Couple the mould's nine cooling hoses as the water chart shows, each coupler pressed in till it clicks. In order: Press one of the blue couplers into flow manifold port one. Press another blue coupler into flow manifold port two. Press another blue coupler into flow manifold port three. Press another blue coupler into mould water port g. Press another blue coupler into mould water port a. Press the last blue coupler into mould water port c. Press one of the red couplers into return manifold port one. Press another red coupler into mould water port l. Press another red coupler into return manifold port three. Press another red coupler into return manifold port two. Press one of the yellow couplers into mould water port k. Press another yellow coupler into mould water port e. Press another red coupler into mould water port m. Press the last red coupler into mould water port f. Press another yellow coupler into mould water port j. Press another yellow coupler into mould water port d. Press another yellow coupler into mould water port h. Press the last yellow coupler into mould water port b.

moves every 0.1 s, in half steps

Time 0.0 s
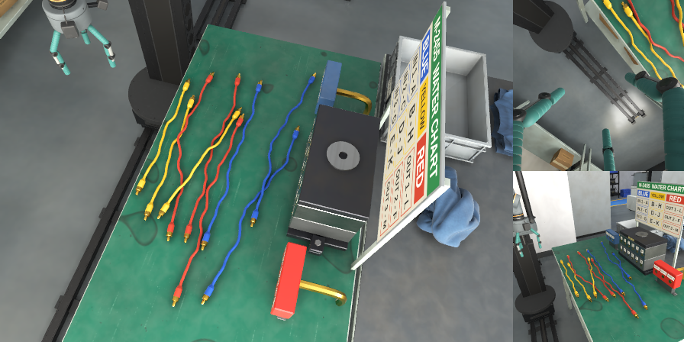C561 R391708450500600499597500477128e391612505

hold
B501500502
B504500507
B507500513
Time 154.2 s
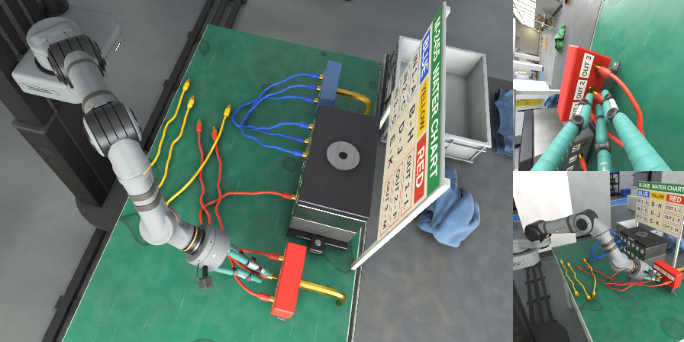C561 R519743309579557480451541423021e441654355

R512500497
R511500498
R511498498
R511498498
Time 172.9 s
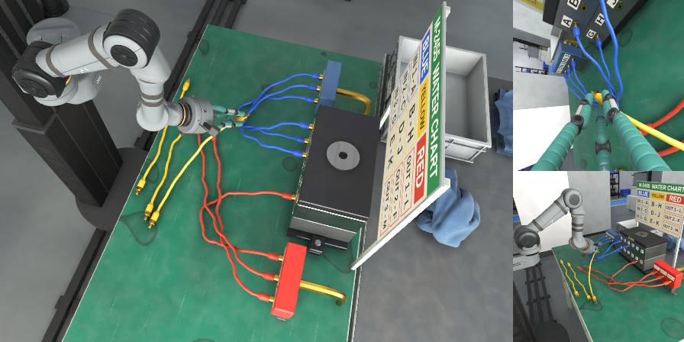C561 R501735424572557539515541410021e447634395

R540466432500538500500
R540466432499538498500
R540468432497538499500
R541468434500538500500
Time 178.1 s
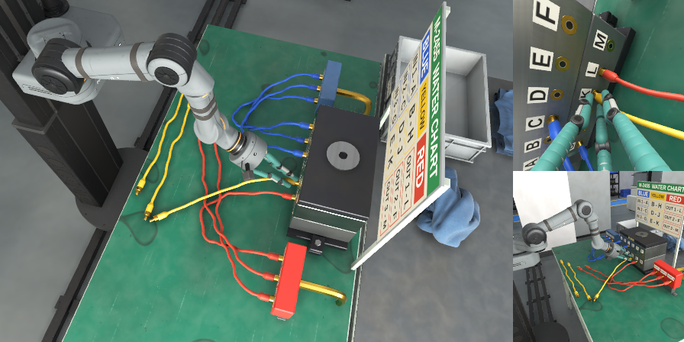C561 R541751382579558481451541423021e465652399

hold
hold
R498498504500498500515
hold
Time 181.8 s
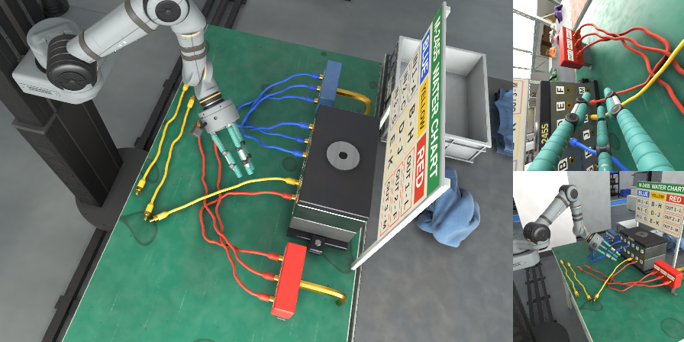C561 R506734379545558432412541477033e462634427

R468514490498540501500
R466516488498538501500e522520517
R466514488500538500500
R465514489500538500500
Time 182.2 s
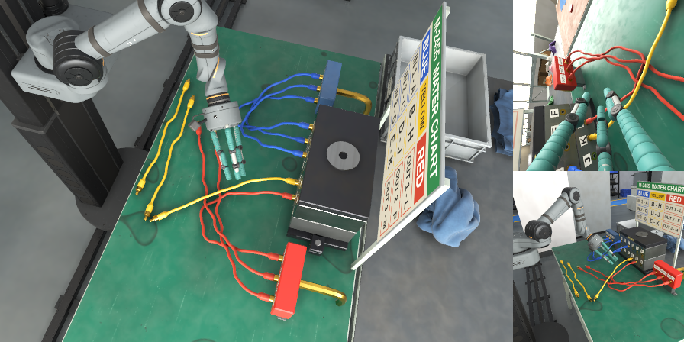C561 R499737376524557422409541502033e467638431

R469514491500538500500
R469514491500538500500
R466514488500538500500
R465512486500536500500
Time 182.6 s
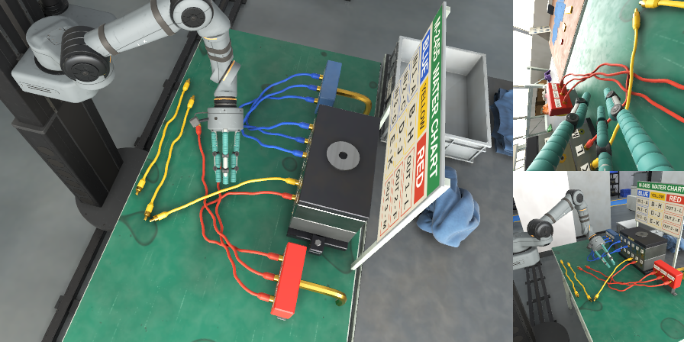C561 R492740374501558418413541528033e473642431

R466514488500536500500
R468514490498538501500
R468514490498538501500
R468514490500538500500
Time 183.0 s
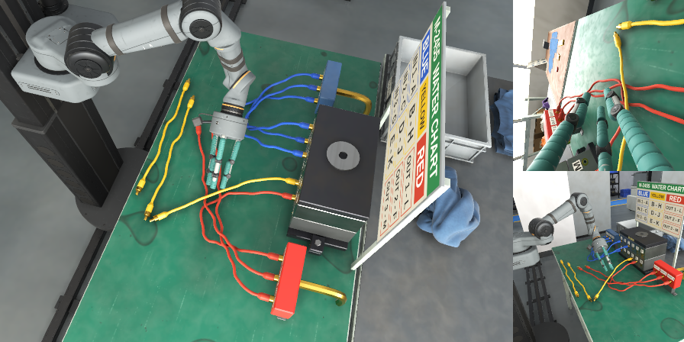C561 R485743372478557421424541551033e478647428

R466512488500538500500
R466512488500536500500
R469514489500536500500
R469514489500536500500
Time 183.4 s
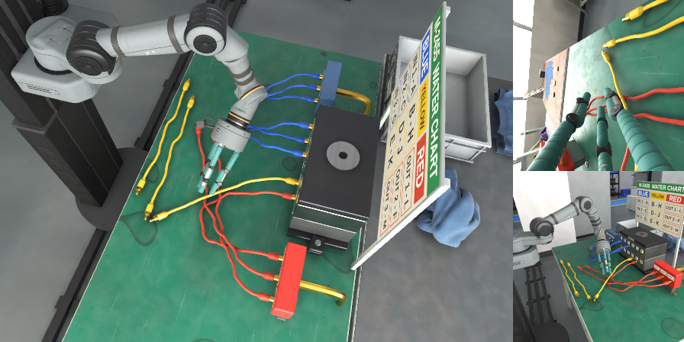C561 R478746369457557430441541570033e482652422

R466514488500538500500
R466514488499536498500
R468516487499536498500
R469518489500534500500
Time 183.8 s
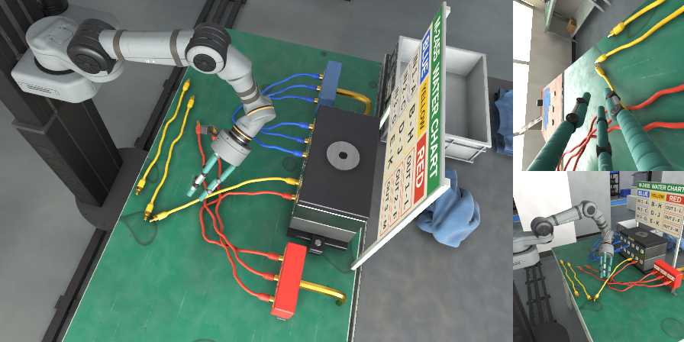C561 R471749367439557445463541583033e483658413

R476516492500530500500
R481514493500524500500
R483512496500520500500e500528504
R486508497500514500500e494530513
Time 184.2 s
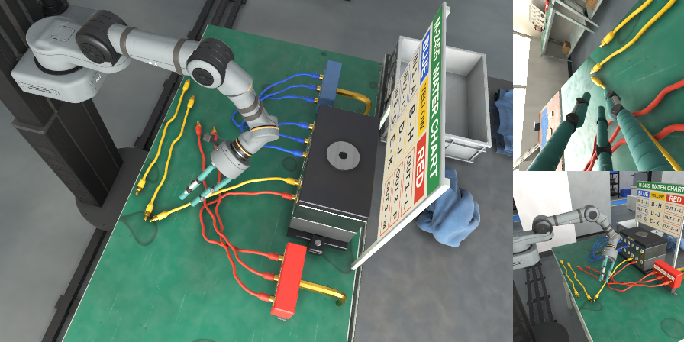C561 R466752365430557458480541589033e484664410

R487504499498508501500e491524515
R493502497e495514510
R498502497e499508506
Re499500503
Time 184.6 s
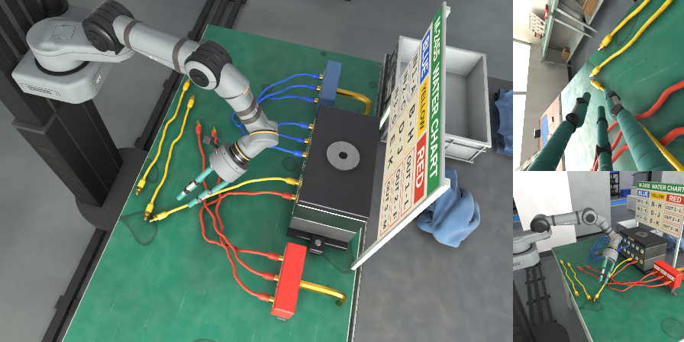C561 R464753365428557461484541590033e482668412

hold
R497500499
R492504495499502498500
R486506492
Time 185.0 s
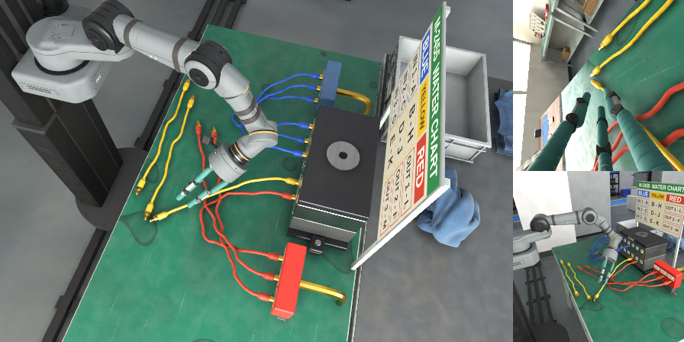C561 R464753364428557461484542590033e482667412

R473508486502500499500
R463510478
R455512474500498500500
R451512471
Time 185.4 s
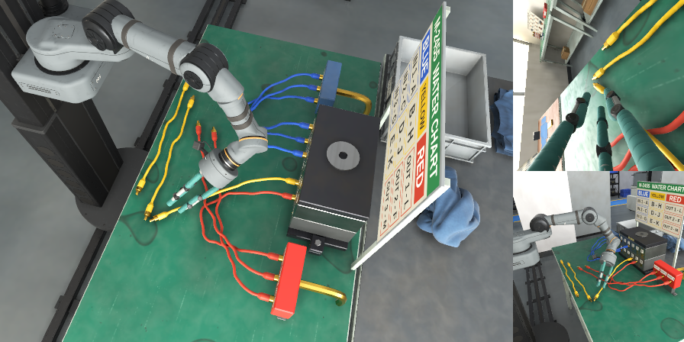C561 R456755360428557461484541590033e480665407

R454516475500498500500
R461518479500498500500
R472522485500498500500
R482524490
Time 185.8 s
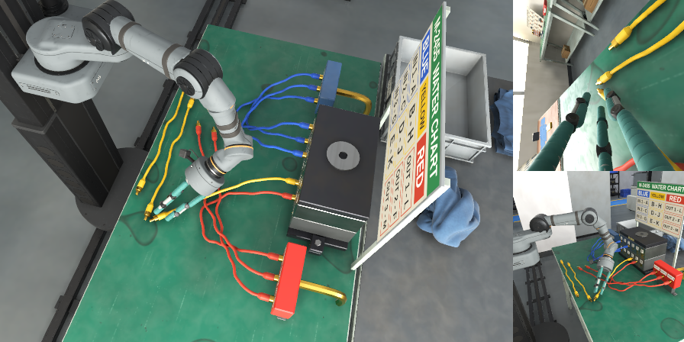C561 R448759355429557460482541589033e477666402

R491524494
R498520497
R500514500
R500510500
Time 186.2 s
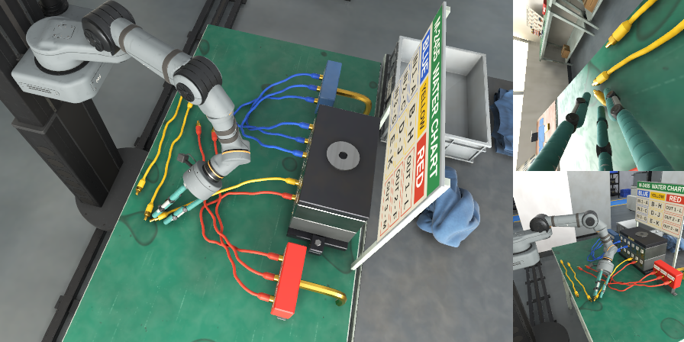C561 R447763355428557459482541589033e477669401

R500510500499500498490
R500510500501500497490
R502510499501500497490
R502508496499500498490
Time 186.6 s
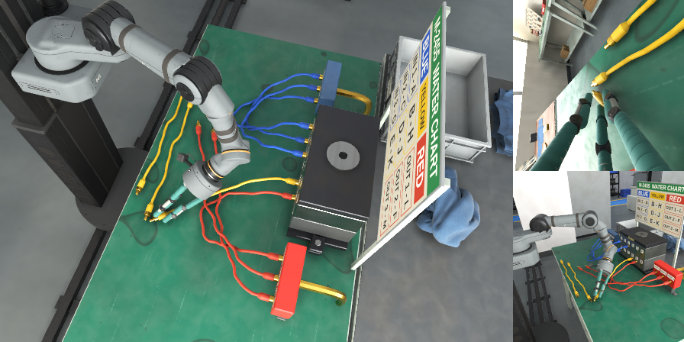C561 R447763355429557460482541590023e477669401

R502506496499500498490
R501504497499498498490
R501504497499498498490
hold
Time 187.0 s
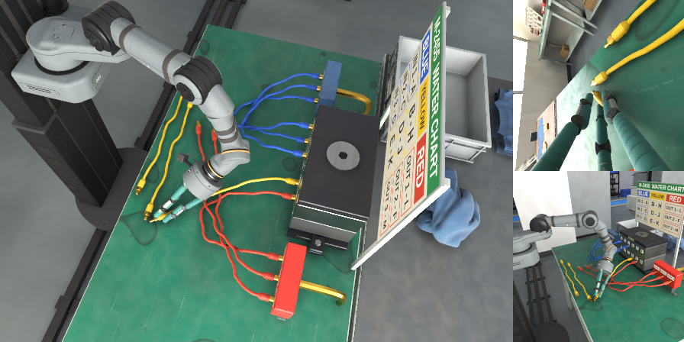C561 R447763355429557459482541589021e477669401

hold
hold
R501496497
R502486499
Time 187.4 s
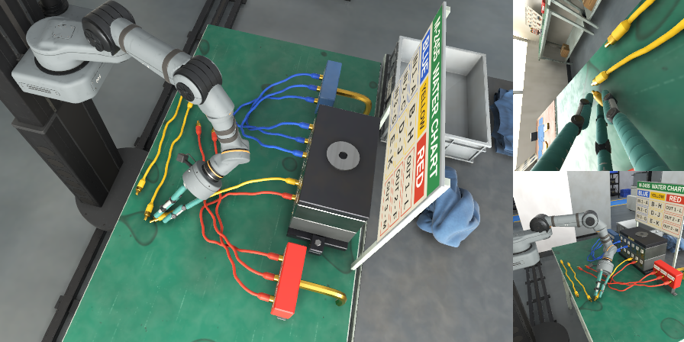C561 R447763355429558459482541589021e477669401

R506470501500496500500
R512458504500488500500e499460524
R523450507498478501500e503452538
R532450510499472503500e502448548
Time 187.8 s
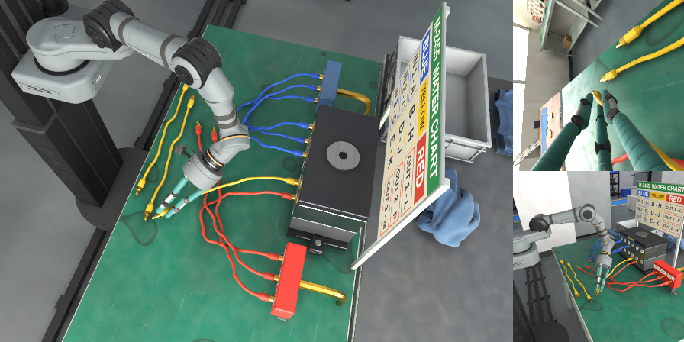C561 R451754356435558451471542586021e477660406

R537456510499466503500
R540466511500464500500
R541474509500462500500
R541480509498462501500
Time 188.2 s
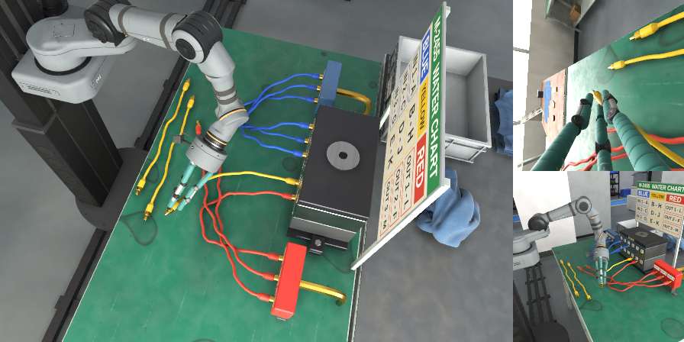C561 R459747358451558435449541575021e477650416

R540484511499462503500
R541486512500462500500
R540486511500462500500
R540486511500462500500
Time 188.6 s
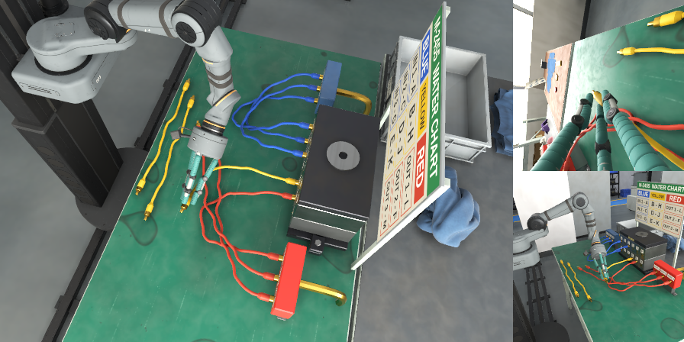C561 R468744360471557423429541557021e476645423

R541486509500462500500
R541486509500462500500
R540488511500462500500
R540486511500462500500
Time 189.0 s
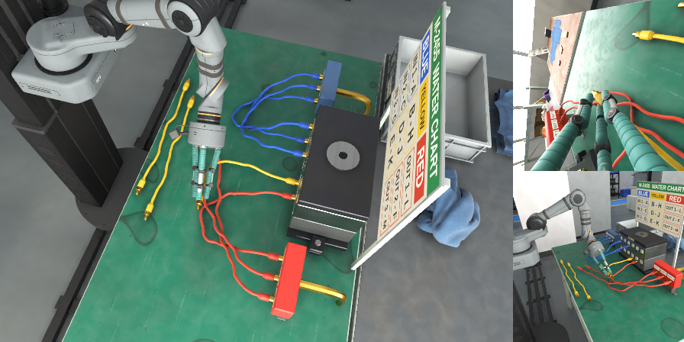C561 R477741362494557418416541535021e474641427

R541486509500460500500
R541486509500460500500
R539488509500462500500
R541486509500462500500
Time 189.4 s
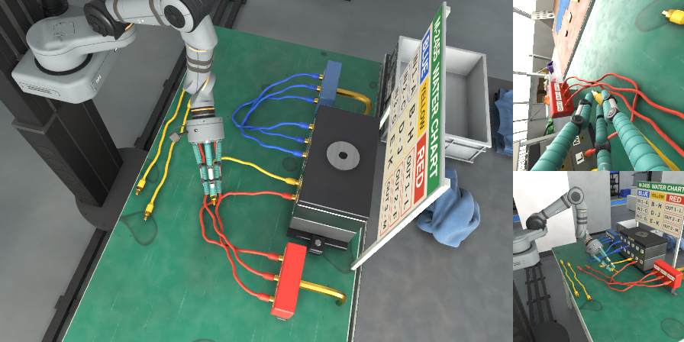C561 R486738365518557420409541509021e471637426

R541486509500462500500
R541486509500460500500
R541486509502460499500e470486467
R540488508502460499500
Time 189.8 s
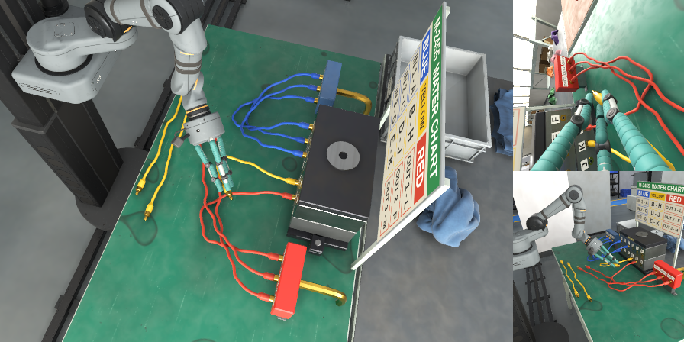C561 R495735367540557429411541483021e467634420

R541486509500460500500
R541486509500460500500
R543486508500460500500
R540486508500460500500
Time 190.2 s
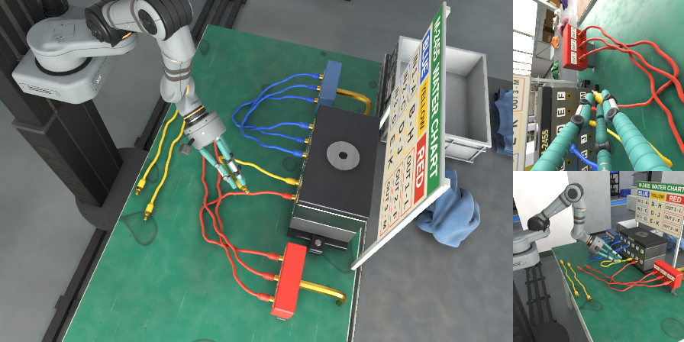C561 R504732370559558443419541458021e462631412

R540486508502460499500
R540486508502460499500
R542486507500460500500
R543486508500460500500e463492486
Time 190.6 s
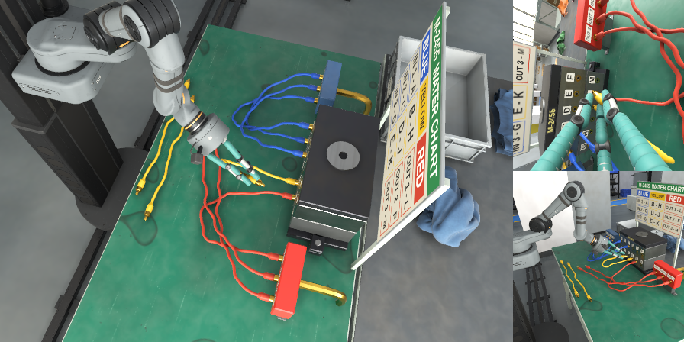C561 R513729372573558463435541436021e458628403

R542488507502462499500e465498486
R538490507500466500500
R542498500500474500500
R547506492500484500500
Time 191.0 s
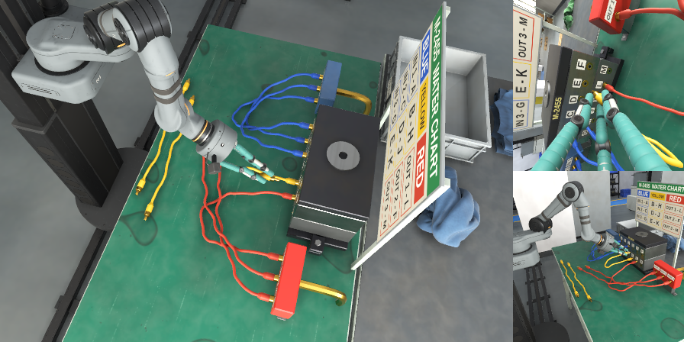C561 R522728373579558480450541424021e454628399

R545510493500492500500
R539510494
R529508494499500498500
R519506493
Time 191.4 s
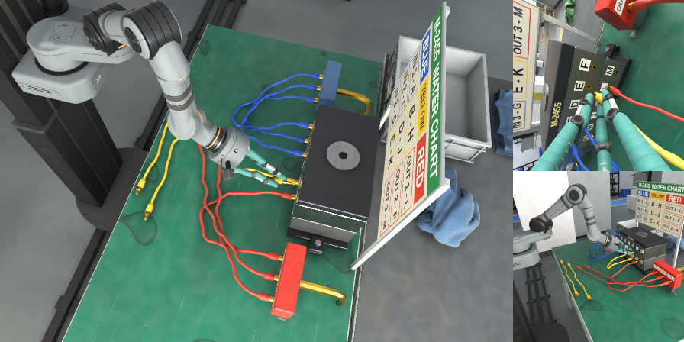C561 R529730371580557482453541422021e458631398

hold
R503500501
hold
hold
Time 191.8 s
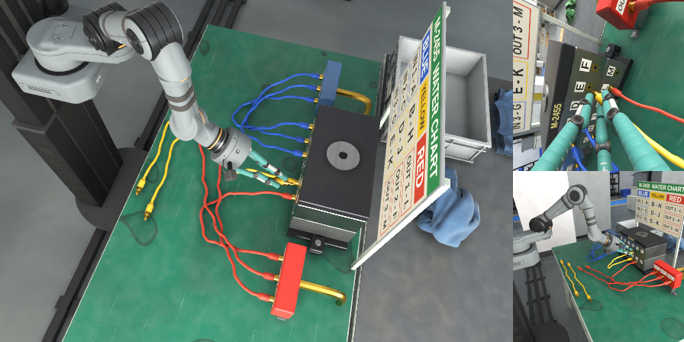C561 R530730371580557482453541422021e459632398

R503502498
R510502496
R517500497
R521498496
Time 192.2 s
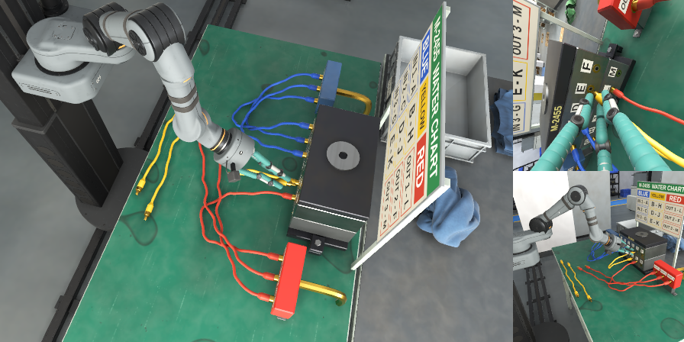C561 R533730371580557482453541422021e460633398

R518498496501502502500
R514500496
R511500495
R511498498
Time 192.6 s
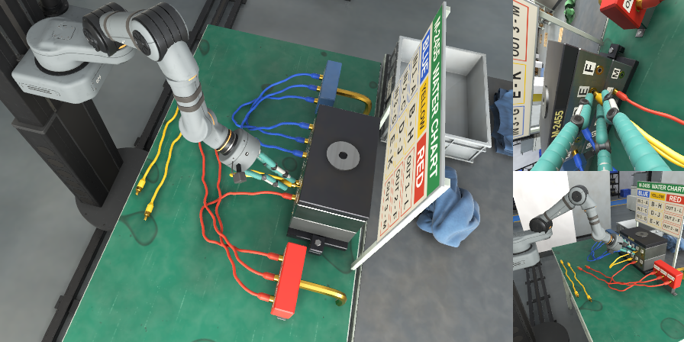C561 R536731370579558482452541423021e461633399

R511498498
hold
R509498499
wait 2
R512498497
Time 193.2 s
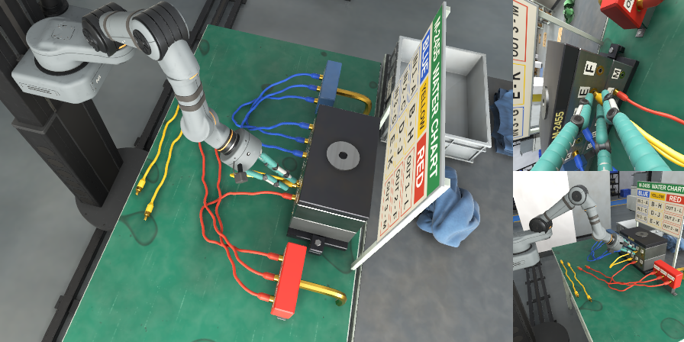C561 R536730370579559481451541423021e462633400

R518498496
R523496495
R526496496498498497500
R529496494
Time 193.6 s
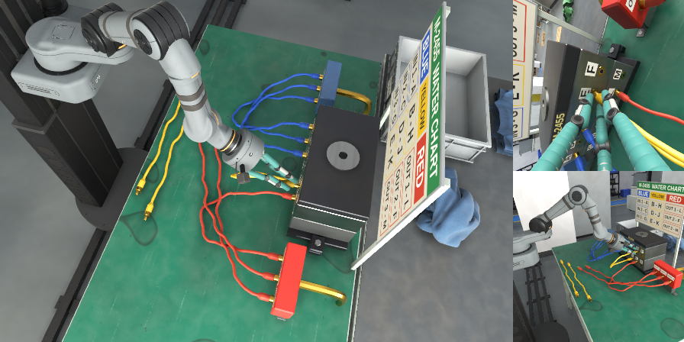C561 R537730369578560482451541423021e462633400

R533496493
R532494494
hold
R527490495
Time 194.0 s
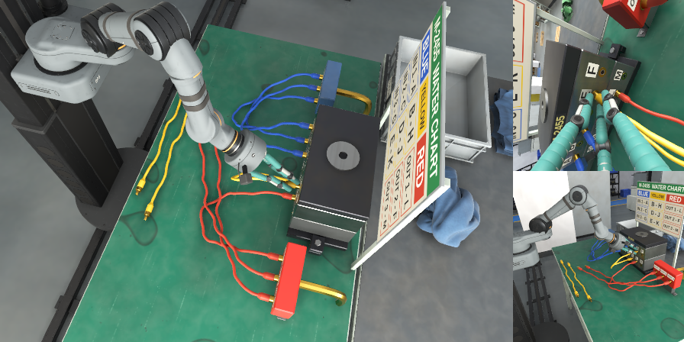C561 R538731369578560482451541423020e463634400

R526488496
R519490497
R512494500
R504496502
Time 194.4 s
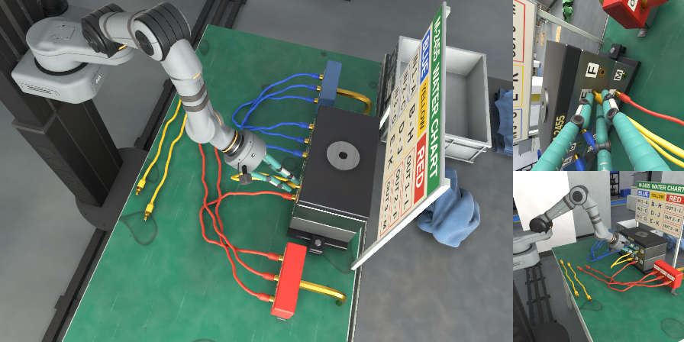C561 R538731369578560482451541423020e463634400

R498496504
R496498505
hold
hold
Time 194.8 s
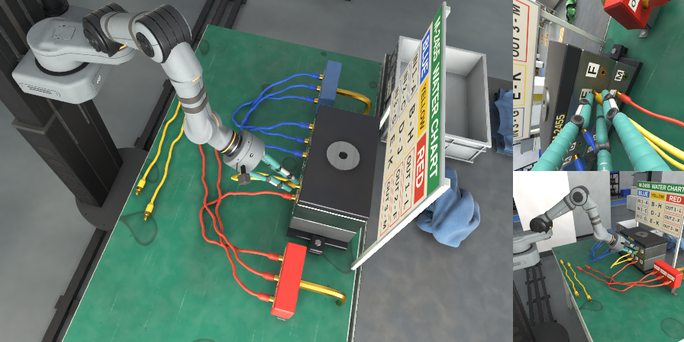C561 R538731369580558481452541422021e462634399

R495498503500500500515
hold
hold
R498500501
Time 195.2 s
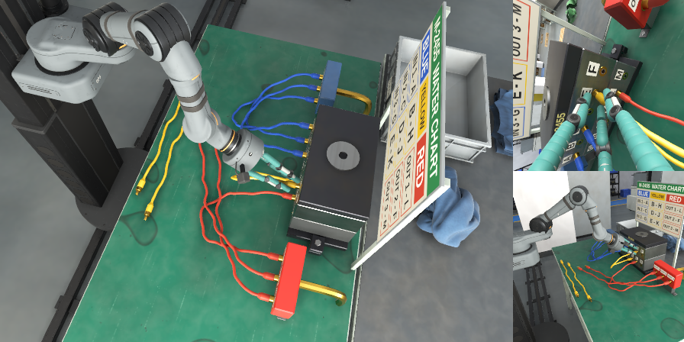C561 R538730370580558481452541422033e462634400

hold
hold
R497496499
R494492501
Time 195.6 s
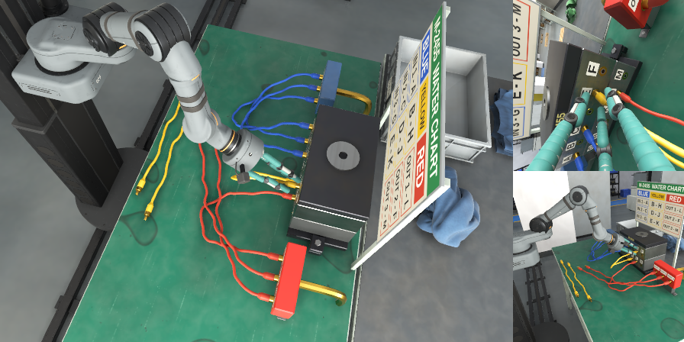C561 R538730370580558481452541422036e462634400

R485484502
R474474507
R461464510500498500500
R455460514500494500500
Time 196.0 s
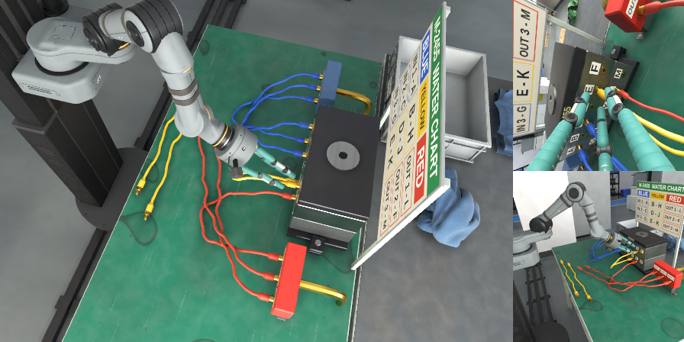C561 R532725371580558482452541422036e458628401

R452466514500488500500
R455478519500480500500
R462490522502472499497
R468498525502464499500
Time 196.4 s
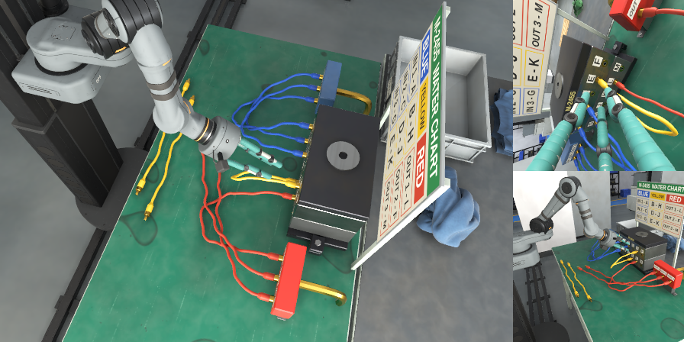C561 R523719375581557492463541416034e450622397

R471500525500462500500
R473502524500460500500
R474502526502460499500
R473502524503460501500
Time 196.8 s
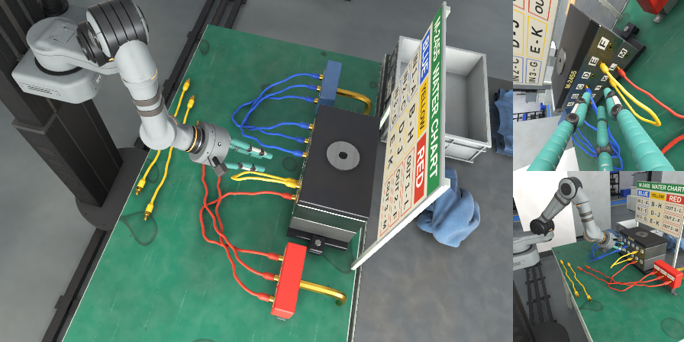C561 R517720381581557515488541409033e445623388

R473500524500462500500
R471502525500462500500
R472502527500462500500
R471502525500462500500
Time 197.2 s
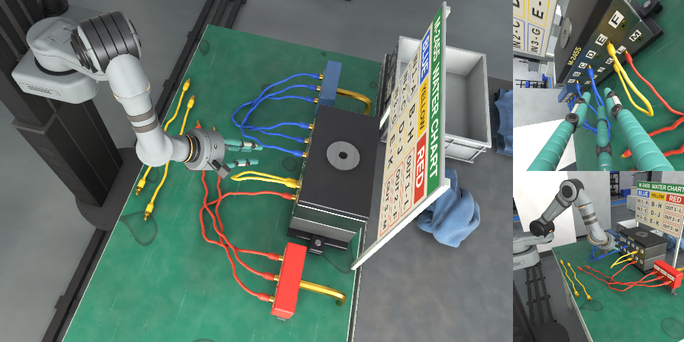C561 R510720386573558537513541410033e443624381

R471504525502462499500
R473506524502462499500
R474512526500462500500
R474522526500462500500
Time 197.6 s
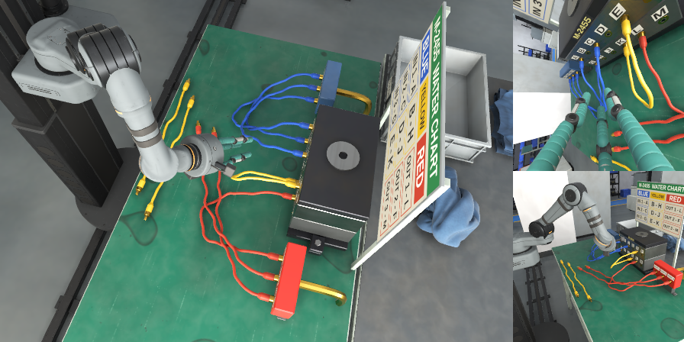C561 R504721391560557556538541417033e443628375

R472534527500462500500
R472540527500462500500
R473542524500464500500
R473544524500464500500
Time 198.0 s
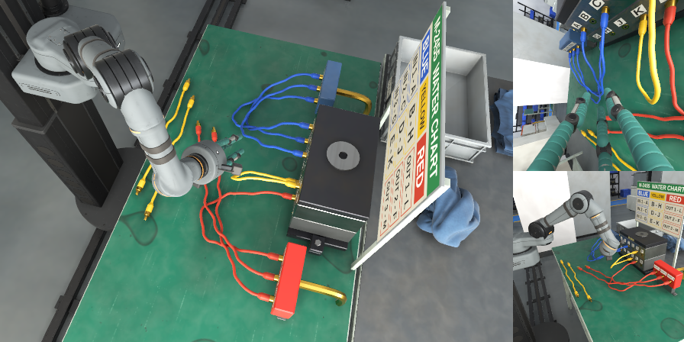C561 R498729397542557571560541431033e448638371

R472544527500464500500
R472542527500464500500
R472542527500462500500
R474544526498462501500
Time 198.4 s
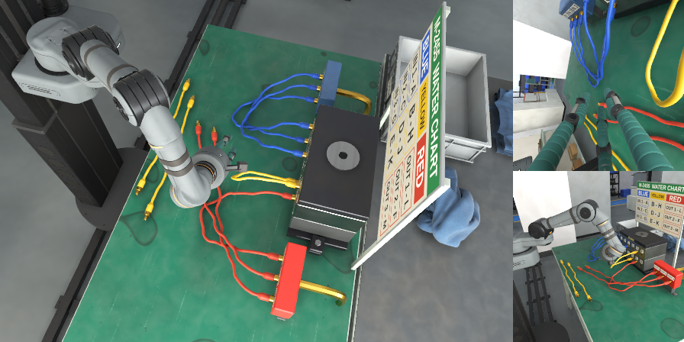C561 R492739402521557580577541451033e455649369

R474544526498464501500
R472542527500464500500
R473542524500464500500
R476538522498468501500
